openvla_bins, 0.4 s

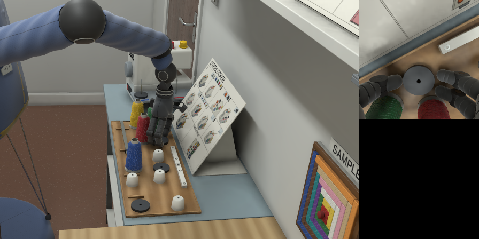R -68 73 1839, -8 89 44, -35 39 -85, 56, tips 0 -40 165, 15 39 167, -15 39 167. Base. Camera 905, 8 -89 -45

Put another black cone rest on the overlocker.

128 134 130 128 128 128 76 128 133 123 128 124 123 128 123 122 128 128 128
